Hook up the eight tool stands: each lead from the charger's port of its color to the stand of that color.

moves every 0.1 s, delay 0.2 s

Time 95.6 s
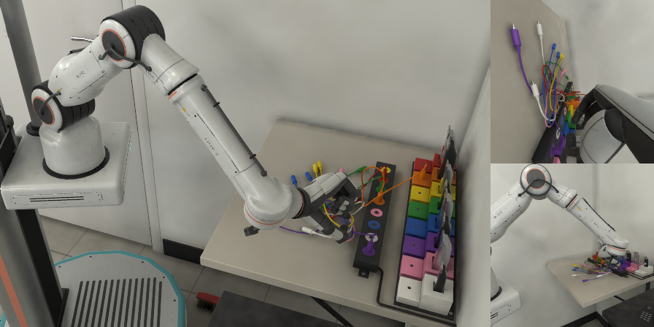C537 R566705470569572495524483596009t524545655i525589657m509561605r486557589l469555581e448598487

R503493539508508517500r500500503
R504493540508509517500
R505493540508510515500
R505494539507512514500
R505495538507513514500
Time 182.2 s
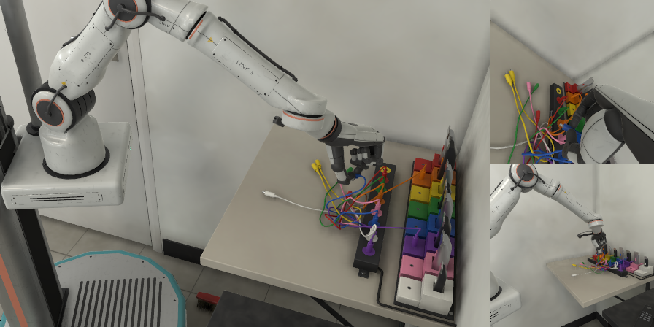C537 R578695495533593484573486567000t525552655i526578657m509564589r485561579l469559572e448590506

R535500486490498487500
R535501487489498487500
R534502487489499488500
R532503486488499489500
R530504486487499490500
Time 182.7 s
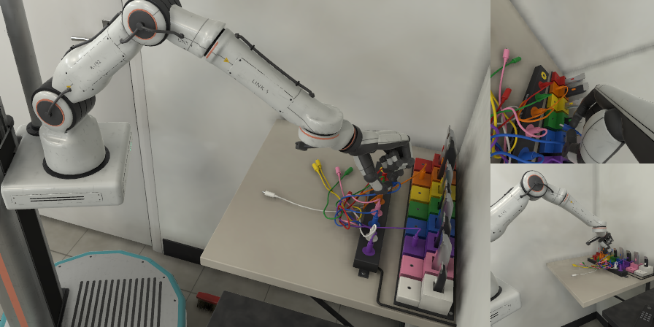C537 R601695486554578468566484574000t525552655i526578657m509564589r485561579l469559572e457599504

R528507487487499491500
R524512490488499493500
R519516492489500494500
R511518495493500496500
R504518497
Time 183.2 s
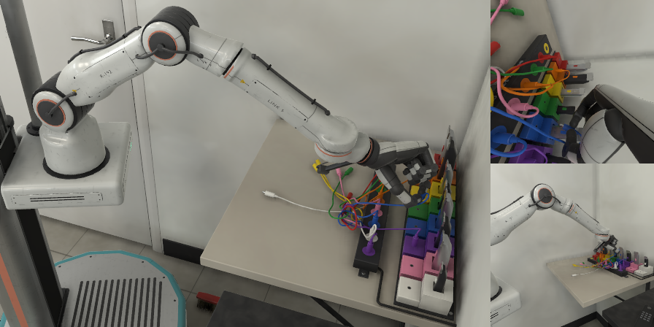C537 R614700480563563455563492577000t525552655i526578657m509564589r485561579l469559572e466610504

R500515498498500499500t502514493i503487493
R499512499t501509496i502491496m500500499
R499505501500499499500t501508496i502492496
Rt500508497
R499499500
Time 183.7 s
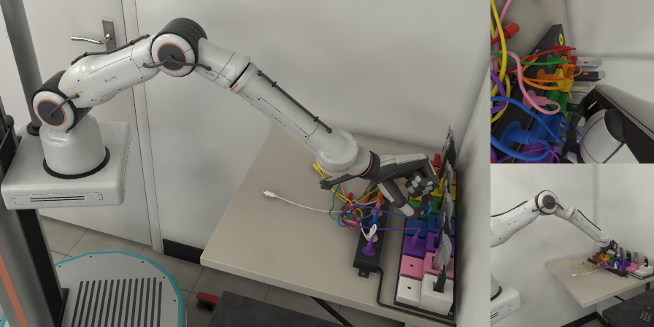C537 R615707479565560453563493578000t525552655i527578657m509564588r485561579l469559572e469614504

Rm500500501
hold
R500503499
R500507499499501500500
R500509499
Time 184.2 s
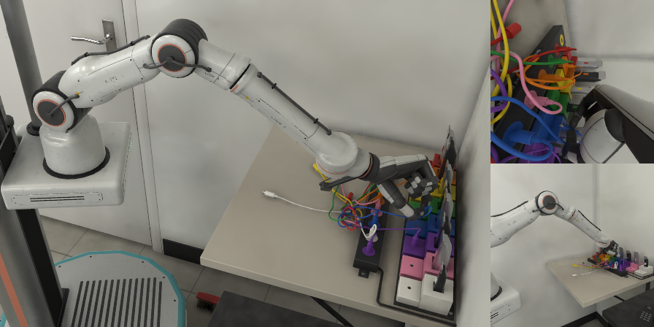C537 R616708479565561454563493578000t525552655i527578657m509564589r485561579l469559572e469615503

R500507500t501509496
R499508499500500499500t501508496
R499508500
R499507500
R500504500
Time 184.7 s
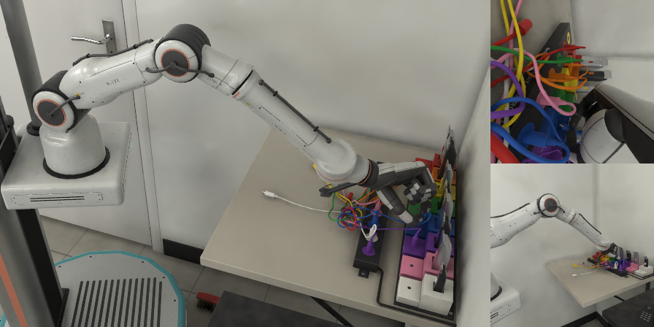C537 R616713478564560453563493577000t525552655i527578657m509564589r485561579l469559572e470617503

R499502500
R498501500
hold
R498500501
R496501502
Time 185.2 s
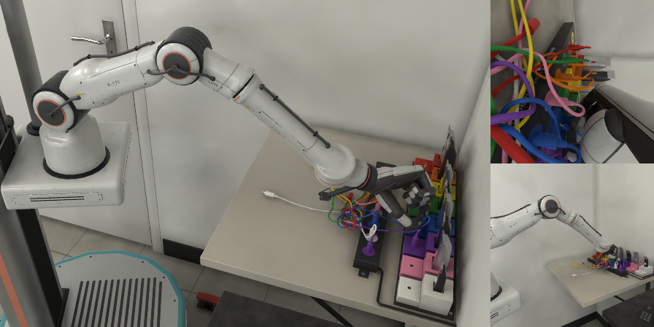C537 R616714478565560452563493577000t525552655i527578657m509564589r485561579l469559572e471618503

R494502504
R493503505
R494502505t501510496i501490495
Rt502512495i502489494
R499501501t502513494i502487493
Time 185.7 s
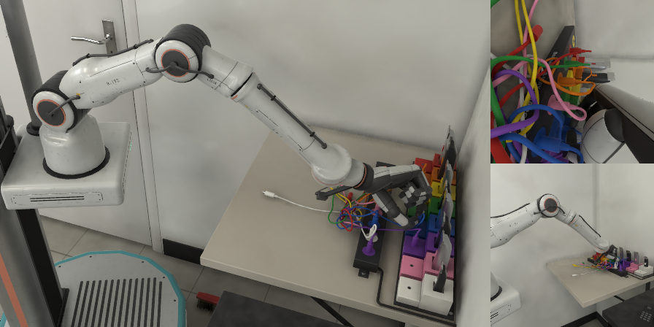C537 R613715480565560453563493577000t524552655i526578658m509564589r485561579l469559572e470617504

Rt503515493i503485492
Rt502516492i502484491
Rt503516492i502484490
Rt503516492
hold
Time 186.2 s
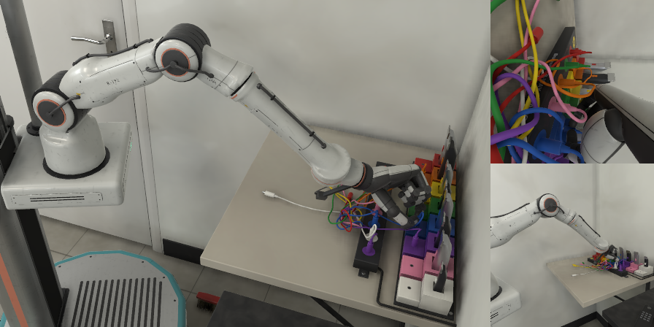C537 R614715480565560452563493577000t523553655i526579658m509564589r485561579l469559572e470617504

hold
hold
hold
hold
hold
